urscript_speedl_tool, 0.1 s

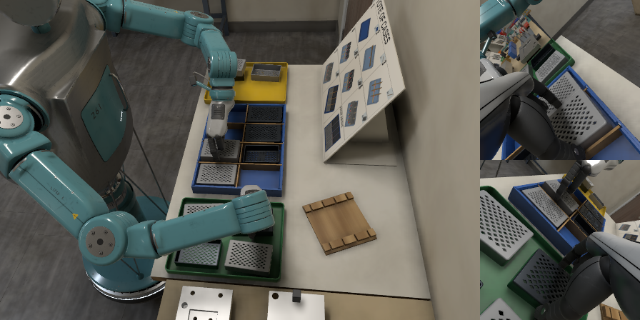R -37 797 484, 0 100 0, 4 0 100, 44, tips 15 5 124, 15 85 125, 6 43 74. L -120 775 700, 0 100 0, 11 0 99, 45, tips 14 -5 124, 16 -85 125, 7 -45 63. Base. Camera 826, -6 76 64, 100 8 0

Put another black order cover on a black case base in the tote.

speedl(in_tool([0.000, 0.000, 0.000, 0.00, 0.00, 0.00]), a=5) # right
rq_move(178) # right
set_thumb([0.000, 0.034, 0.000]) # right
set_index([0.000, -0.044, 0.000]) # right
set_middle([0.000, 0.000, -0.011]) # right
speedl(in_tool([0.000, 0.000, 0.000, 0.00, 0.00, 0.00]), a=5) # left
rq_move(129) # left
set_thumb([0.000, 0.000, 0.000]) # left
set_index([0.001, -0.016, 0.000]) # left
set_middle([0.000, 0.000, 0.000]) # left
set_base([0.000, 0.000, 0.00])
